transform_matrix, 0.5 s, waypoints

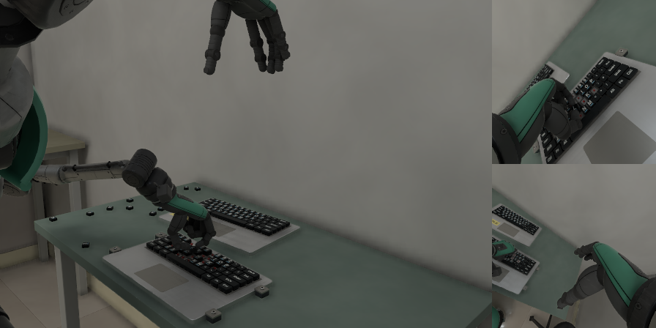R 418 -264 454, 0 0 -100, 100 0 0, 96, tips 15 -12 123, 21 106 124, 4 106 125, -13 107 122, -28 104 102. L 494 -46 42, 1 -1 -100, -96 29 -1, 4, tips 17 -32 107, 18 -59 108, 6 -43 70, -10 -41 62, -21 -40 56. Base. Camera -89 -810 500, 67 69 -26, 72 -69 2
right matrix: -0.002 1.000 -0.001 0.418 1.000 0.002 0.002 -0.264 0.002 -0.001 -1.000 0.454; gripper: 0.096; thumb: 0.015 -0.012 0.123; index: 0.021 0.106 0.124; middle: 0.004 0.106 0.125; ring: -0.013 0.107 0.122; little: -0.028 0.104 0.102
left matrix: -0.289 -0.957 0.007 0.494 -0.957 0.289 -0.014 -0.046 0.011 -0.011 -1.000 0.042; gripper: 0.004; thumb: 0.017 -0.032 0.107; index: 0.018 -0.059 0.108; middle: 0.006 -0.043 0.070; ring: -0.010 -0.041 0.062; little: -0.021 -0.040 0.056
base: 0.000 0.000 0.000

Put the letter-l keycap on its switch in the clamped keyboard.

right matrix: -0.002 1.000 -0.001 0.418 1.000 0.002 0.004 -0.264 0.004 -0.001 -1.000 0.454
left matrix: 0.001 -1.000 0.017 0.508 -1.000 -0.001 0.001 -0.101 -0.001 -0.017 -1.000 0.026; gripper: 0.000; thumb: 0.017 -0.034 0.105; index: 0.018 -0.056 0.107
